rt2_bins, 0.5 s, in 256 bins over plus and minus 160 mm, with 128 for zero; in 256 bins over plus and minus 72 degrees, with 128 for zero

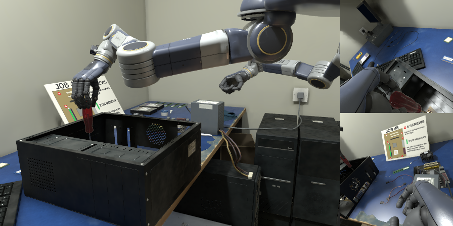R 565 -63 215, -59 58 -56, 74 67 -9, 8, tips 18 30 106, 18 64 108, 7 43 74, -10 40 66, -21 40 59. L 452 581 242, -1 2 -100, 36 -93 -2, 23, tips 16 -28 125, 21 -67 126, 4 -64 125, -13 -59 121, -28 -61 109. Base. Camera -421 692 411, 88 -40 -24, -42 -91 -2

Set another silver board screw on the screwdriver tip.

0 128 128 128 128 128 128 233 128 128 128 128 128 128 128 128 128 128 128 128 128 128 128 129 126 115 127 128 197 234 128 128 128 128 128 128 128 128 128 128 128 128 128 128 128 128 128 128
